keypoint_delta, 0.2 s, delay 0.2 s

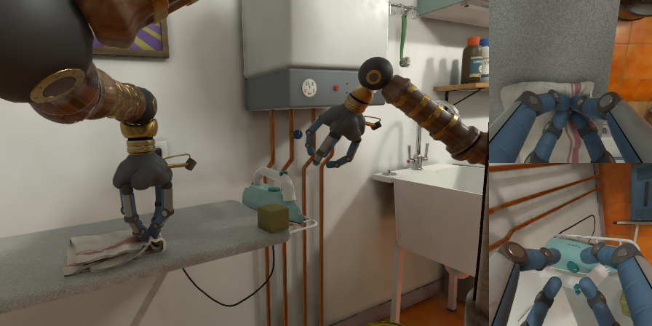R 232 134 938, -37 80 48, -55 23 -80, 45, tips 0 -32 179, 32 0 179, 0 32 178, -32 0 179. L -229 253 673, 0 100 0, 95 -1 -32, 5, tips 0 11 178, 13 -1 177, 0 -13 177, -14 -1 179. Camera 1181, -1 15 99, 100 4 0

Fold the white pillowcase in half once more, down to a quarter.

R500500500502499504497501496t500501500i500500500m500500500r500500499 L500500501496500501505500498t500471479i461501468m500538469r544501464
